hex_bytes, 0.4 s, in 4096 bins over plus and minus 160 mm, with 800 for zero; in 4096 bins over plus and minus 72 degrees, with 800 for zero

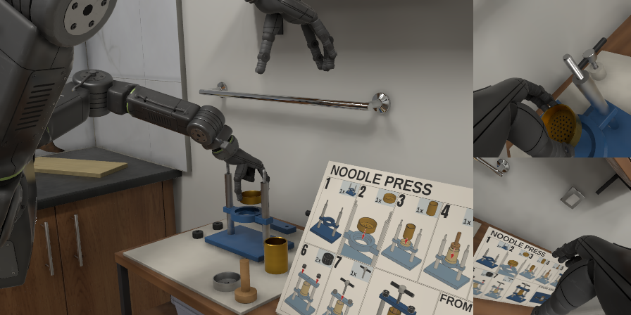R 80 53 843, 0 100 0, 95 0 30, 81, tips 13 -10 103, 18 89 104, 3 90 105, -11 90 102, -24 88 86. L 20 378 1281, 4 100 -5, -87 1 -50, 51, tips 13 -6 105, 20 -69 106, 5 -70 106, -9 -35 48, -18 -35 43. Base. Camera 515, -1 22 98, 100 4 0

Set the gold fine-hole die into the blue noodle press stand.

7FB8098058008008000008008008008008008008008008008008008008008008007F08348707FB7FB8158CD80E800808800800800800800800800800800800800800800800800
